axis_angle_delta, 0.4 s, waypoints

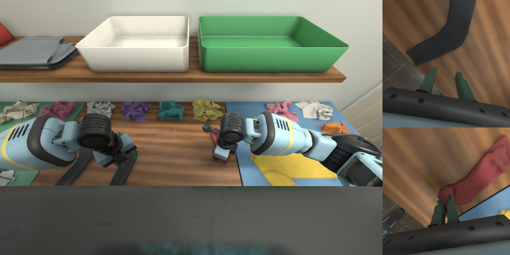R 380 -123 842, 1 0 -100, 90 -43 1, 6. L 340 248 881, 0 0 -100, 65 -76 0, 41. Base. Head 0 54. Camera 155 0 1363, 58 0 -81, 0 -100 0

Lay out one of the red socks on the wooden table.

right position: 3.8 -2.0 0.6; rotation: -0.02 0.02 1.00 16.0; gripper: 0.4
left position: 0.0 0.0 0.0
head: -0.1 -0.1
